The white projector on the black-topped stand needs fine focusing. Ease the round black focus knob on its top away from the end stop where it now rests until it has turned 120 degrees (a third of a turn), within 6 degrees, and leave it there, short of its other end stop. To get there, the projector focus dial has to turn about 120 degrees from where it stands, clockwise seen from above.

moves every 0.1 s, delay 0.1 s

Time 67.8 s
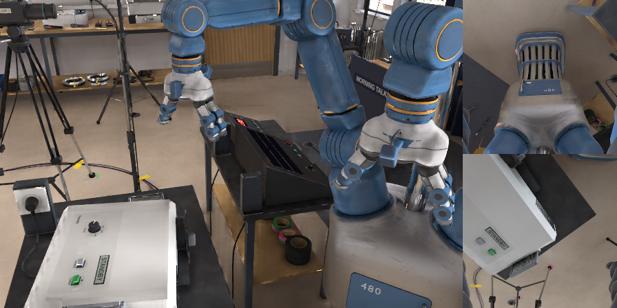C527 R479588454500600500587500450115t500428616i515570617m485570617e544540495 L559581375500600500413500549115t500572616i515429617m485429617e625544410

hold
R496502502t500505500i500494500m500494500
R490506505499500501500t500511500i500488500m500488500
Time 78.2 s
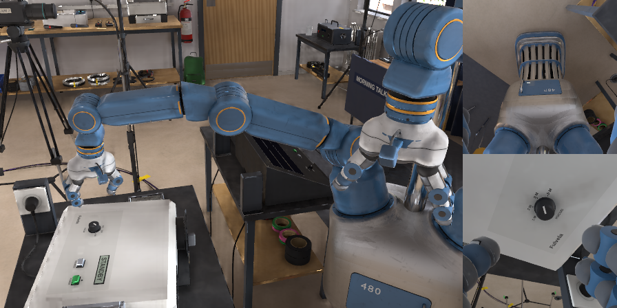C527 R417639466489599511415496447060t500458616i515540617m485540617e500585470 L559581375500600500413500549115t500572616i515429617m485429617e625544410

hold
hold
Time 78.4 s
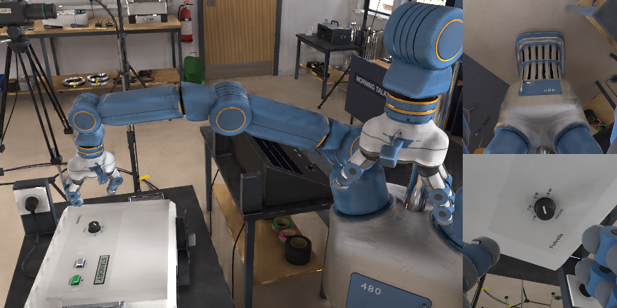C527 R417639466489599511415496447060t500458616i515540617m485540617e500585470 L559581375500600500413500549115t500572616i515429617m485429617e625544410

hold
hold
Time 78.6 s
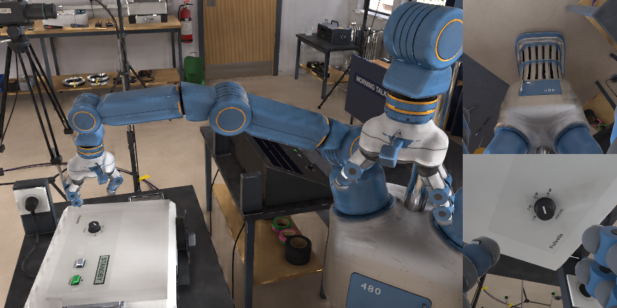C527 R417639466489599511415496447060t500458616i515540617m485540617e500585470 L559581375500600500413500549115t500572616i515429617m485429617e625544410

hold
hold
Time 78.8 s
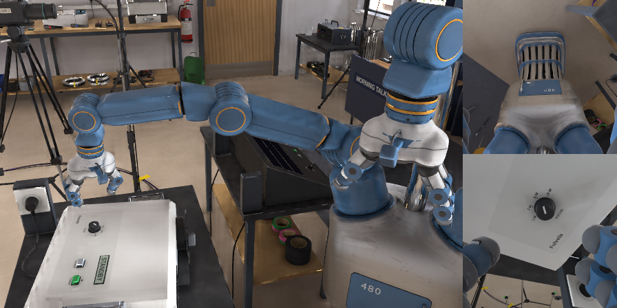C527 R417639466489599511415496447060t500458616i515540617m485540617e500585470 L559581375500600500413500549115t500572616i515429617m485429617e625544410

done
